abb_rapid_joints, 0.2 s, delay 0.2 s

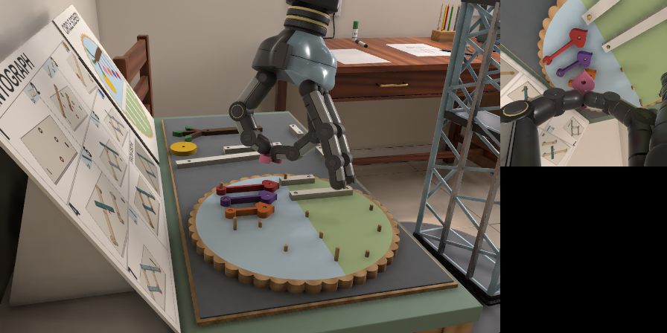R joints -39 68 -15 106 -43 -16 -57, 660 302 863, 29 14 -95, -71 70 -11, 0, tips 0 -12 158, 30 110 168, 0 9 160, -30 109 169. Torso joints 775. Camera 882 869 1123, -29 -86 -42, -95 31 2
MoveAbsJ [-39.4,67.8,-14.8,105.6,-43.1,-15.6,-56.9], vmax, fine, tool0;
g_MoveTo 0.0;
Set_thumb [0.0,-12.4,158.0];
Set_index [30.3,110.2,168.4];
Set_middle [0.0,8.7,160.1];
Set_ring [-30.3,108.8,168.8];
Set_torso [774.5];

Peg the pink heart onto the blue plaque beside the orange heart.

MoveAbsJ [-25.1,68.6,3.0,96.3,-41.1,3.0,-45.0], vmax, fine, tool0;
Set_thumb [0.0,-10.3,156.5];
Set_index [30.3,110.1,168.4];
Set_middle [0.0,5.6,158.4];
Set_ring [-30.3,108.9,168.8];
